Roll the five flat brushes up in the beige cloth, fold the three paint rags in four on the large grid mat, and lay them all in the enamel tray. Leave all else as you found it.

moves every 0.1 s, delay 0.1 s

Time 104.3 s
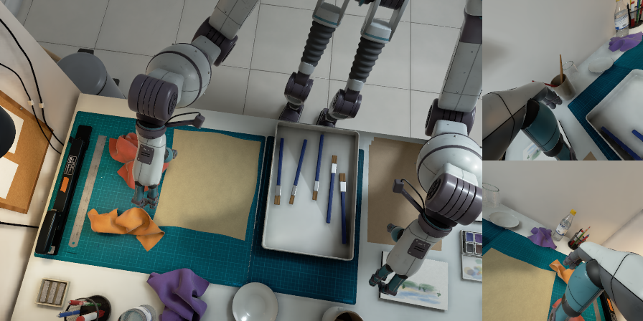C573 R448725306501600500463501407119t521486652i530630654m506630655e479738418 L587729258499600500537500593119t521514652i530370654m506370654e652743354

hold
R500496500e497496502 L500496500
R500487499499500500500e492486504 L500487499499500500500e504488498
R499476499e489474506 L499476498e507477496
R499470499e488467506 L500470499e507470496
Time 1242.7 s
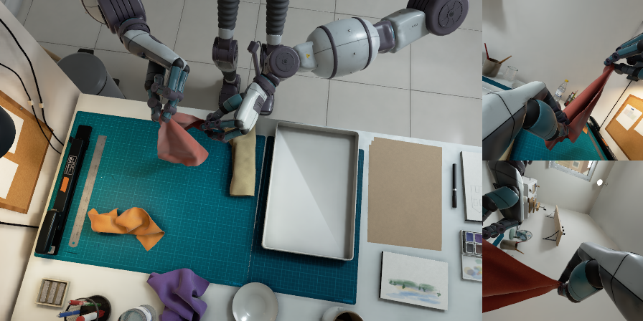C573 R457669327491525404589458481000t519550653i525568655m509556578e389712472 L476716339411541481487518597000t519452654i530439654m506441653e629698415

R489502504508507492500 L500494500501500493500
R490501504508507491500 L500494500501500494500
R490501505507507492500 L500493500501500494500
R490502505507507492500 L500494501501499493500
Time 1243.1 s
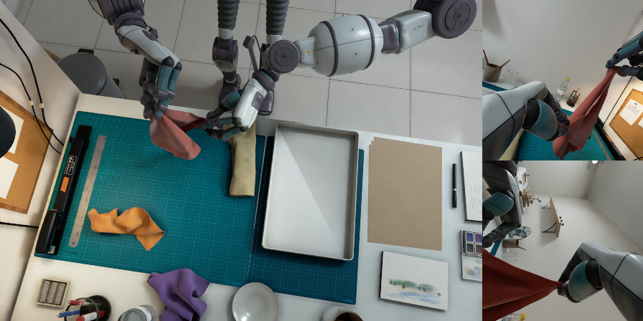C573 R452670329486537408581451468000t519550653i525568655m509556578e400719475 L476714339415549481489518598000t519452654i530439654m506441653e630694408

R490502505508507492500 L500493501501499493500
R489502504508507492500 L499492501501500493500
R489502504508507492500 L500493500501500493500
R489503504508506491500 L500493500501500494500e499488484
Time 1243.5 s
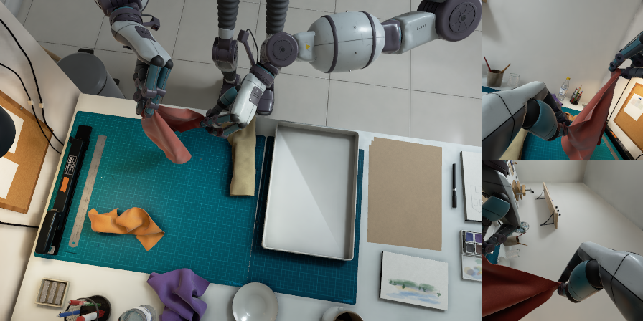C573 R448672331482548414571446455000t519550653i525568655m509556578e410724475 L476712339420557481490518598000t519452654i530439654m506440653e629690403

R489503505507506491500 L501492500501500494500
R488503505507507492500 L501492500501500493500
R488503505508507492500 L500492500501500493500
R489503505508507492500e519505493 L500492500501500493500
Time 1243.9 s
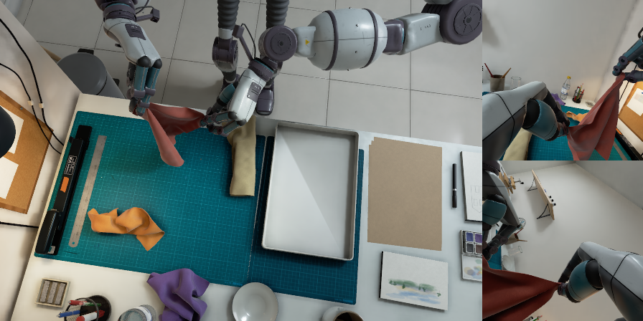C573 R443674333482559422560443443000t519550653i525568655m509556578e417727474 L477709339426565482491518598000t519452654i530439654m506440653e629685397

R489503505508507492500e518505492 L500493500501500493500
R488503504508507492500e515504491 L500492500501499493500
R488503504508506492500e512503491 L500492500501499494500
R489503505508506492500 L499491500501500494500
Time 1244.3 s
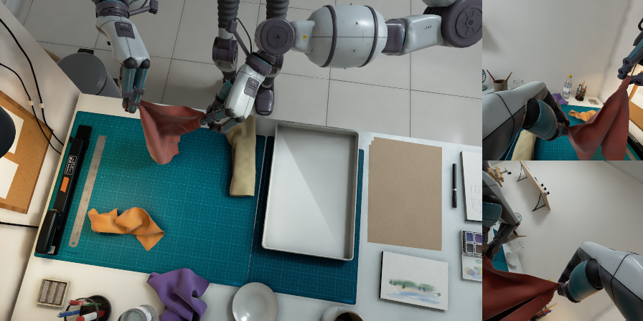C573 R438676336483570431547444432000t519550653i525568655m509556578e424728471 L477706340433572482492517598000t519451654i530439654m506440653e627682392

R490505505508507492500 L498491500501500493500
R491506505508507492500 L498490500501500493500
R491506505508506492500e496499495 L498490500501500493500
R490505505507506492500e484496497 L497490500501500493500
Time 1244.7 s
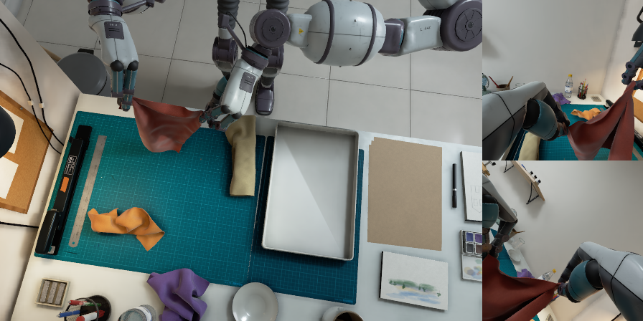C573 R434678338486579440534447422000t519550653i525568655m509556578e428729468 L477703340439577483493517598000t519451654i530439654m506440653e624679387

R490505504508507492500e488497495 L496490500501499493500
R490505505508507491500 L497491500501499493500
R491505504508506492500 L498490499501500494500
R491507505508506492500 L498492500501500494500
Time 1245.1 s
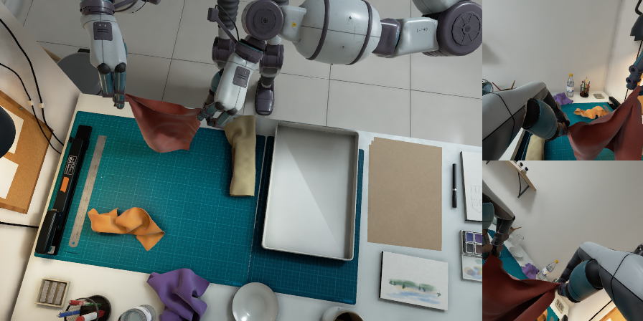C573 R430681341491586450520453414000t519550653i525568655m509556578e425728466 L476699340447583483494516598000t519451654i530439654m506440653e619676382

R490506505508507492500 L497490499501500493500e487490484
R490505505508507492500 L496490500501500493500e486490484
R491505504508506492500e492497493 L495490500501499493500e485491485
R492505504508506492500e480494497 L495492500501499493500e484493486
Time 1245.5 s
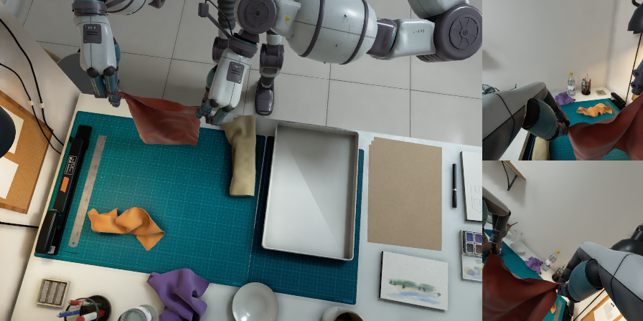C573 R427683343497591459509460409000t519551653i525568655m509556578e427728463 L476696340454587484496516599000t519451654i530439654m506440653e614673376

R492505504508506492500e484495496 L495491500501500493500
R492506504508506491500 L495492501501500493500
R492505504507506491500 L496491501501500494500
R492505504508507492500 L495492500501499494500
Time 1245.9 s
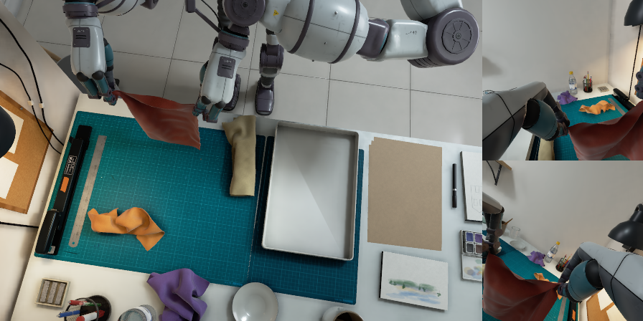C573 R424686345506595471495471404000t519551653i525568655m509556578e422727461 L474692340463592485497515599000t519451654i530439654m506440653e608670370

R492506504508507492500 L495491500501499493500
R492505504508506492500 L494491501501500493500
R491505504507506493500 L495492500501500493500
R495503503505504495500
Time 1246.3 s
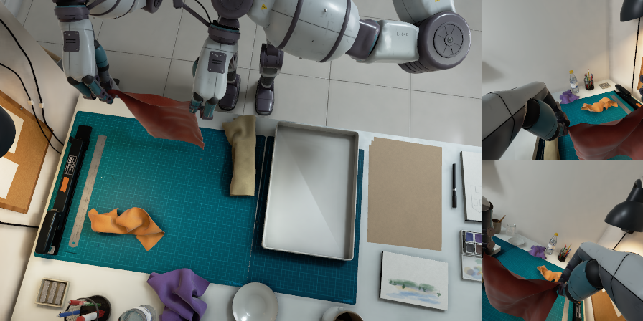C573 R422688347514597479484481403000t519551653i525568655m509556578e424726457 L473689340471595486497514599000t519451654i530439654m506440653e601667366

R499501501
hold
hold
R500500500
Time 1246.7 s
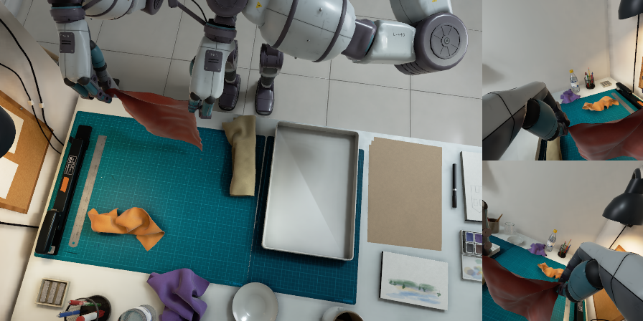C573 R420689348518597483480486403000t519551653i525568655m509556578e424726455 L472688340474596486498514599000t519451654i530439654m506440653e598666364

hold
R499501500
hold
hold
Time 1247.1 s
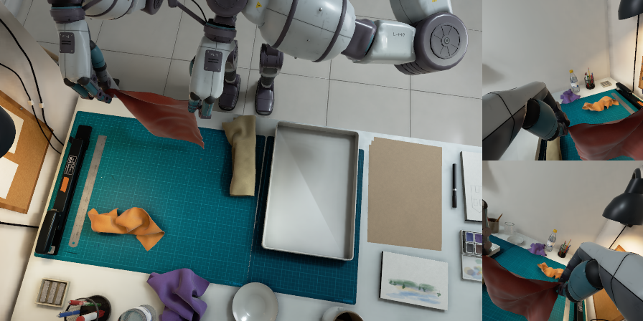C573 R420689348518597483480486403000t519551653i525568655m509556578e424726455 L472688340474596486498514599000t519451654i530439654m506440653e598666364

hold
hold
hold
hold
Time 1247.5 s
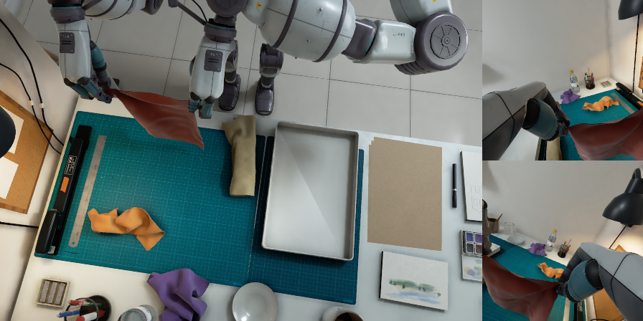C573 R420689348518597483480486403000t519551653i525568655m509556578e424726455 L472688340474596486498514599000t519451654i530439654m506440653e598666364

hold
hold
hold
hold
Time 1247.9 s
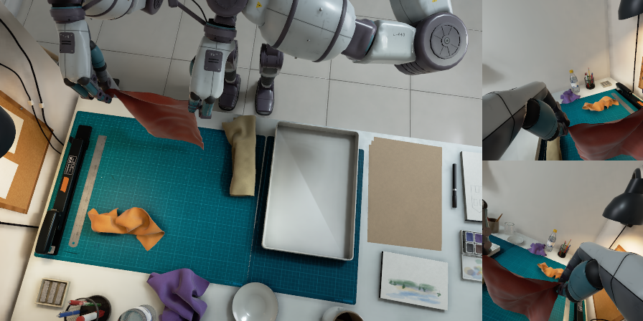C573 R420689348518597483480486403000t519551653i525568655m509556578e424726455 L472688340474596486498514599000t519451654i530439654m506440653e598666364

hold
hold
hold
hold
R497502501501500500500 L498502502501500500500
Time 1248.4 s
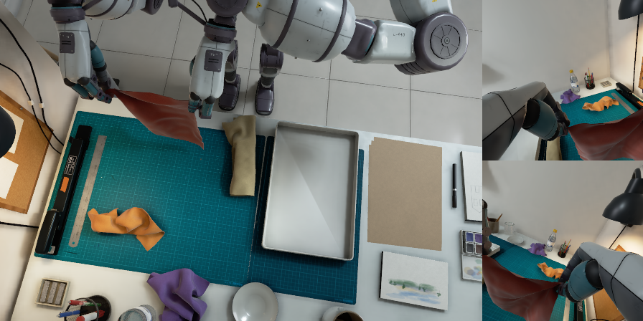C573 R420689348518597483480486403000t519551653i525568655m509556578e424726455 L472688340474596486498514599000t519451654i530439654m506440653e598666364

R494505503503500500500 L496505503503500500500
R492506504504500500500 L495506503504500500500
R492506504504500500500 L495506503504500500500
R492506504504500501500 L495506503504500500500
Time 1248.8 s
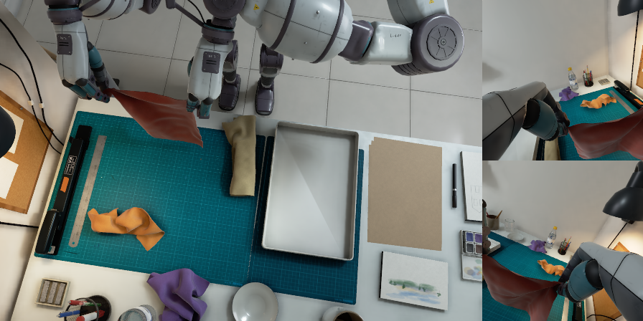C573 R418691349518597486480489403000t519551653i525568655m509556578e422726456 L471690341474596489498510599000t519451654i530439654m506440653e597667364

R493506504504500501500 L495507502504500500500e495501499
R493506504504500500500 L495507502504500500500
R493506504504500500500 L495506503504500500500
R493506504505500500500 L495506503504500500500
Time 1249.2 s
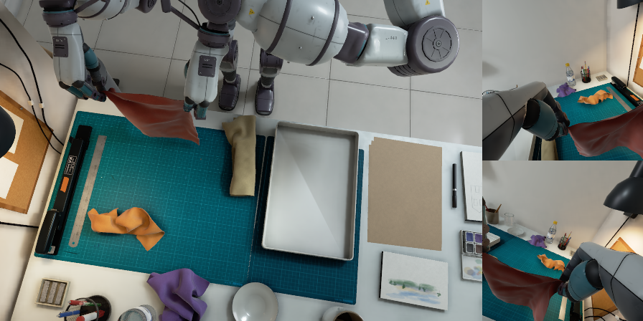C573 R415693351518598492480495402000t519551653i525568655m509556578e420725456 L469693343474597495498504600000t519451654i530439654m506440653e595668364

R493506503504500500500 L495506502504500500500
R495507497504500500500 L497508497504500500500
R497509491504500500500 L498509491504500500500
R498508487504500500500 L499509487503500500500
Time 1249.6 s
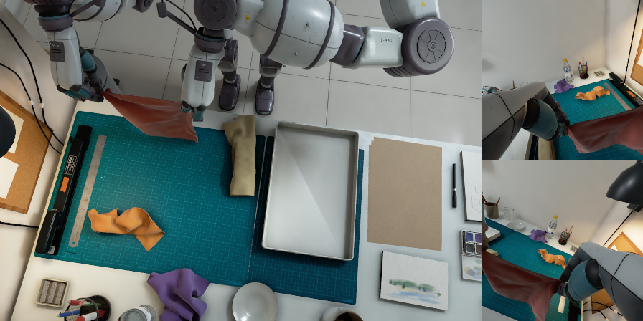C573 R413696352517598497480501402000t519551653i525568655m509556578e417724456 L467695343474597500498499600000t519451654i530439654m506440653e593670364

R498509487504500499500 L499509486503500501500
R498509487503500499500 L498509487504500501500
R498509488503500499500 L499509487504500500500e500499499
R498508487503500500500 L498509488503500500500e500498499
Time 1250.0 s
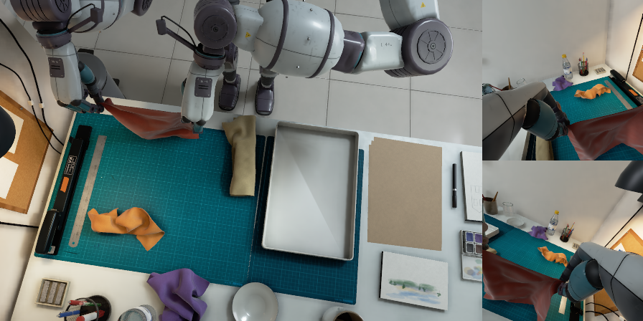C573 R412700346519598503481507402000t519551653i525568655m509556578e416723452 L466699337474596506498493600000t519451654i530439654m506440653e593671365

R498509487503501500500 L499509487503500500500e500499500
R497511485503501500500 L498511485503500501500e499501500
R497513483503500499500 L498513483503500501500
R497513481503500499500 L498514482503500500500
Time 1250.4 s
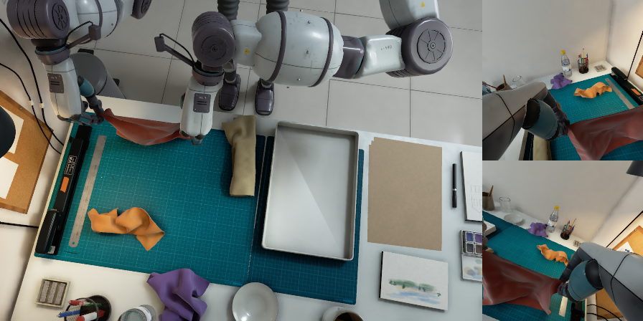C573 R411704341519598508480512403000t519551653i525568655m509556578e416721447 L465704332474596511498488599000t519451654i530439654m506440653e593670365

R497512481502500499500 L498512481502500500500
R497513482502500500500 L497513481502499500500
R498514483502500500500 L498514482503499500500
R497513482502500500500 L498513482503500501500
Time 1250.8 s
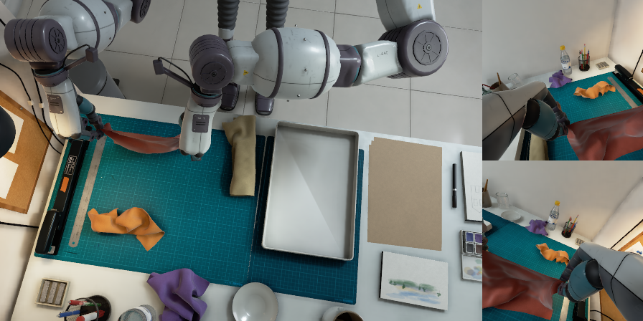C573 R410710333520597512481516403000t519551653i525568655m509556578e415720442 L464709324474596515497484599000t519451654i530439654m506440653e591671364

R497513481502500500500 L497513482502500501500
R497513481503500500500e504496487 L497514482502500500500e494499499
R497513482 L498514482503500500500
R497512482501500499500 L499512481
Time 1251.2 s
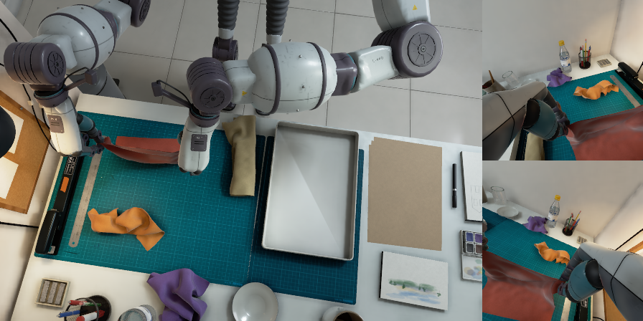C573 R409715326521596516481520404000t519551653i525568655m509556578e416718437 L463715317474595519498480598000t519451654i530439654m506440653e589672364

R497513483501501499500 L498512483
R497510483501501500500 L497510483501500500500
R497509483501500500500 L497510483
R497511484501500500500 L498511483501500500500
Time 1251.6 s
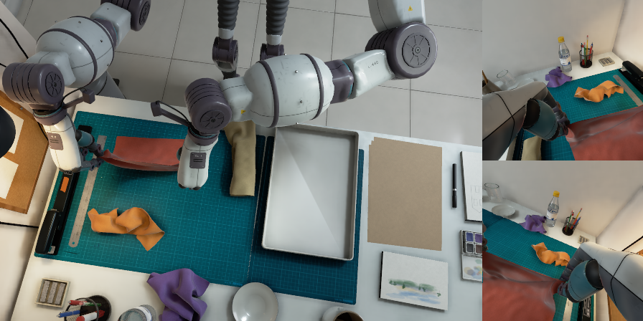C573 R408719319522596518480522405000t519551653i525568655m509556578e416716432 L462719311474594521498478597000t519451654i530439654m506440653e586672364

R497511483501500500500 L498512484501499501500
R498511483 L498511483501500501500
R498510483501500500500 L498511483501500500500e492498497
R497511484 L498510483501500500500e491497496
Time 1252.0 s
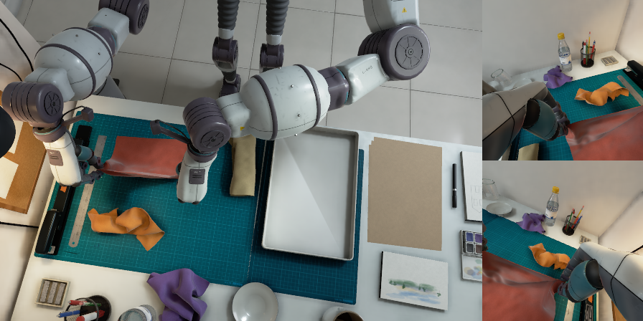C573 R407725312522595520481525405000t519551653i525568655m509556578e416713427 L461724303473594523498475597000t519451654i530439654m506440653e582673363

R497511484501500500500 L498510483e491498497
R497510484 L498509484
R498507484 L498508485500500500500
R498507485 L498507485
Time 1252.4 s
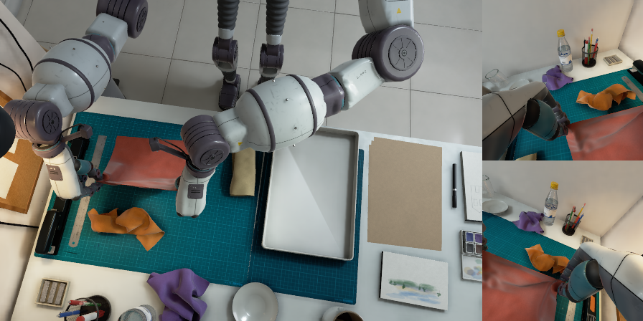C573 R405729305522595522481527405000t519551653i525568655m509556578e416710422 L460728296474593524498474597000t519451654i530439654m506440653e578672362

R498507485 L498508485
R497507486 L498507485
R497508485 L498508486
R498507485 L498507485
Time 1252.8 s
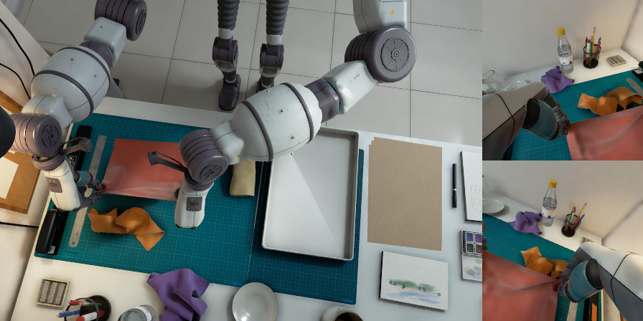C573 R404732299522595522481526405000t519551653i525568655m509556578e417708418 L459731290474593525498474596000t519451654i530439654m506440653e574672361

R498507486 L498507486
R499504492 L498505492
hold
R500500500 L501500500
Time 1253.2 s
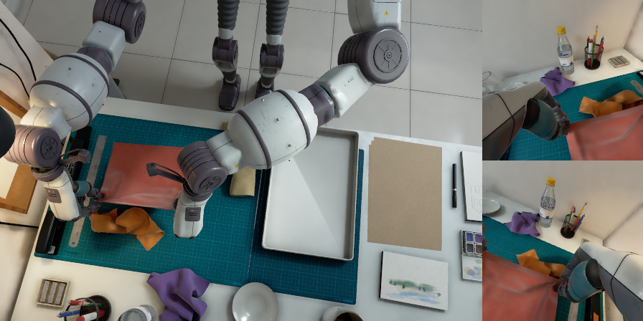C573 R404734294522595522481526405000t519551653i525568655m509556578e417705414 L458734285474593525498474596000t519451654i530439654m506440653e570672361

hold
R500500500
hold
R500501500
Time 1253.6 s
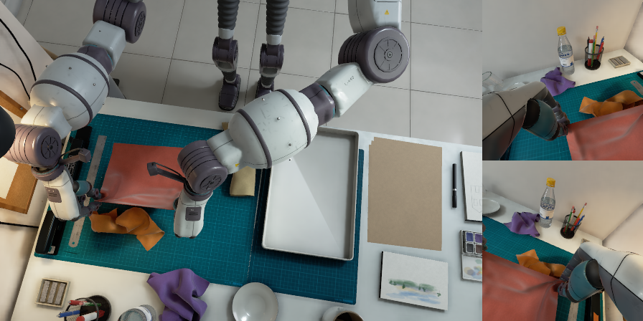C573 R404734294522595522481526405000t519551653i525568655m509556578e417705414 L458733285474593524498474597000t519451654i530439654m506440653e571672361

R501500500
hold
hold
hold
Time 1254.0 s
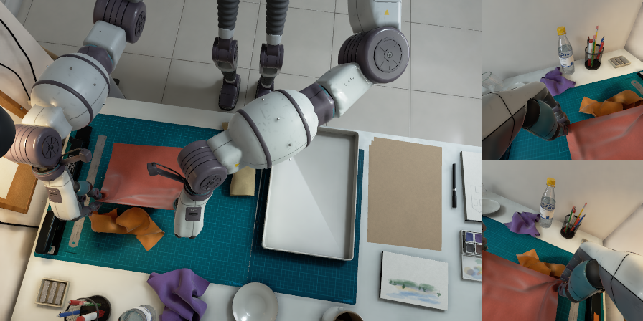C573 R404734294522595522481526405000t519551653i525568655m509556578e417706414 L458734285474593524498474597000t519451654i530439654m506440653e571672361

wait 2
R500499507496499501500 L500499510496500500500
R501498514492497501500 L500497520492501500500e519505505
R501498519491496501500 L501497527490502500500e522507506
R501495518490496501500 L501494526490502500500e520506507
